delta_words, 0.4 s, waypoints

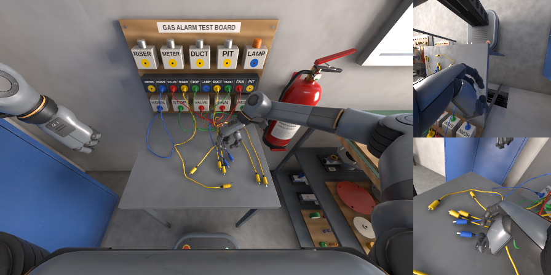R 92 492 353, 2 96 -28, -100 1 -4, 6, tips 17 30 108, 25 63 109, 6 44 75, -13 40 67. L -373 327 279, -31 73 62, -63 -64 44, 6, tips 18 -30 108, 25 -62 109, 6 -44 75, -13 -40 67. Base. Head 0 50. Camera 1282, 0 76 65, 100 0 0

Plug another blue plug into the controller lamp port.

R right 4 down 8 near 5 cw 1t500500500i500501499m500500500r500500500 L right 0 tipaway 0 open 1t500501500i500500500m500500499r500500499 B500500500
